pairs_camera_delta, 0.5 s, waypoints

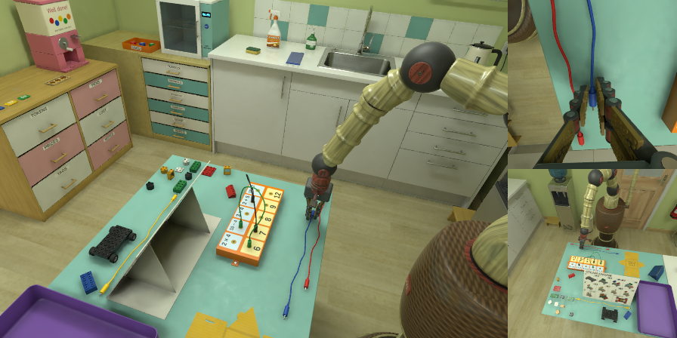R 229 176 1229, 0 68 73, -94 -25 23, 12. Base. Camera 887, 6 -80 -60

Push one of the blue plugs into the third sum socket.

position x=-10 y=-24 z=-21 rotation rx=-9.2 ry=+0.1 rz=+3.7 grip=-12
